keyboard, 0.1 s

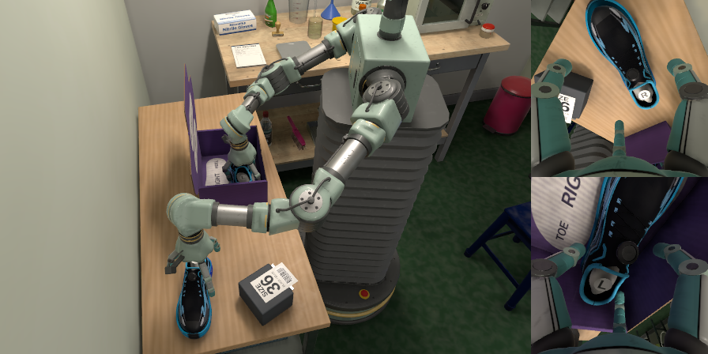R -73 1013 986, 11 99 7, 98 -12 18, 105, tips 0 -61 147, 52 30 147, -53 30 147. L -184 951 568, 0 100 -3, -100 0 2, 142, tips 0 79 147, 68 -40 147, -68 -40 146. Base. Camera 1941, 0 72 69, 100 1 0

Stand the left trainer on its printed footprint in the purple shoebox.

R> x1 thumb 0 3 1 index -2 -1 0 middle 2 -1 0
